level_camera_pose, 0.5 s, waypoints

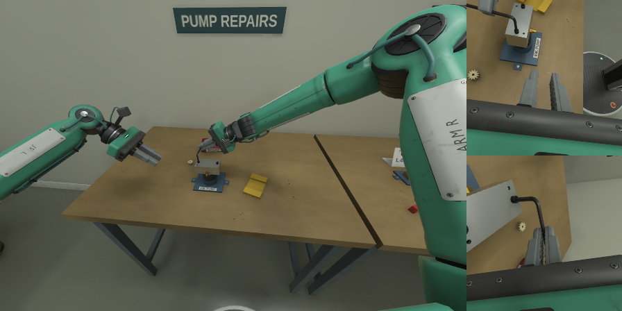R -121 354 508, -85 50 15, -50 -86 8, 4. L -261 336 403, 75 65 -6, -9 0 -100, 18. Camera 1322, 0 62 79, 100 0 0
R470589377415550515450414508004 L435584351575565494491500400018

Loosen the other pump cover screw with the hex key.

R479584373430558541450419529000
